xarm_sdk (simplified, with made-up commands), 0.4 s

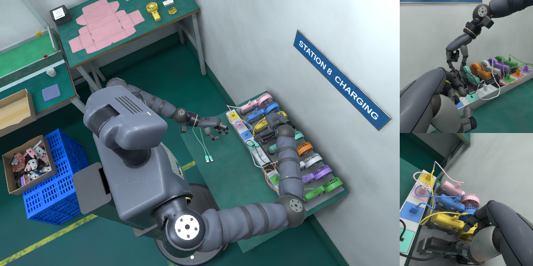R 581 72 133, 13 8 -99, 27 95 12, 11, tips 15 29 124, 15 65 125, 6 44 74, -10 41 65, -21 39 59. L 361 140 133, 23 -63 -74, -88 19 -43, 8, tips 18 -30 107, 18 -64 108, 6 -43 74, -10 -40 66, -21 -39 60. Base. Camera 164 -349 1224, 9 46 -88, 89 -44 -14
right.set_servo_cartesian([580.9, 71.9, 132.9, 173.2, 5.8, 163.4])
right.set_gripper_position(93)
right.move_thumb(15.3, 28.8, 124.4)
right.move_index(15.3, 64.8, 125.0)
right.move_middle(6.4, 43.8, 74.0)
right.move_ring(-9.8, 40.5, 65.2)
right.move_little(-21.2, 39.1, 59.3)
left.set_servo_cartesian([361.5, 140.0, 133.0, -149.7, -30.8, -119.1])
left.set_gripper_position(74)
left.move_thumb(17.5, -30.1, 106.6)
left.move_index(17.6, -63.7, 107.7)
left.move_middle(6.2, -43.2, 74.0)
left.move_ring(-9.7, -40.3, 66.2)
left.move_little(-21.5, -39.1, 59.7)
base.move(0.0, 0.0, 0.0)

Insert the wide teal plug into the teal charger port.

right.set_servo_cartesian([558.8, 74.5, 153.8, 173.6, 5.5, 161.5])
right.set_gripper_position(90)
right.move_thumb(15.3, 28.4, 124.1)
right.move_index(15.2, 65.0, 125.0)
right.move_middle(6.3, 43.8, 74.0)
right.move_ring(-9.8, 40.6, 65.1)
right.move_little(-20.9, 39.2, 59.3)
left.set_servo_cartesian([362.3, 144.5, 137.1, -147.8, -28.1, -124.1])
left.move_thumb(17.3, -29.9, 106.1)
left.move_index(18.0, -64.0, 107.7)
left.move_middle(6.1, -43.4, 74.2)
left.move_ring(-9.8, -40.4, 66.3)
left.move_little(-21.1, -39.2, 60.0)
